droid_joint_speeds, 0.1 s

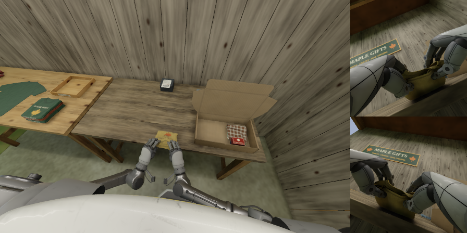R joints 5 15 -74 95 75 57 -58, 434 93 49, 82 46 -36, 40 0 92, 6, tips 17 41 134, 24 62 135, 6 64 135, -12 59 132. L joints -3 41 -58 87 -117 -62 155, 434 169 50, 88 -28 -39, -40 1 -92, 6, tips 17 -42 133, 25 -64 134, 6 -64 135, -11 -60 132. Torso joints 843. Base. Head 9 52. Camera 127 13 735, 61 9 -78, 15 -99 0

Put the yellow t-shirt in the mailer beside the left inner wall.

[-0.08, 0.06, 0.27, 0.48, 0.49, -0.37, -0.50, 1.00, 0.000, 0.000, 0.000, 0.000, 0.000, 0.000, 0.000, 0.000, 0.000, 0.000, 0.000, 0.000, -0.04, 0.18, 0.10, 0.48, 0.37, 0.40, -0.30, 1.00, 0.000, 0.000, 0.000, 0.000, 0.000, 0.000, 0.000, 0.000, 0.000, 0.000, 0.000, 0.000, 0.000, 0.000, 0.000, 0.00, 0.00, 0.00]
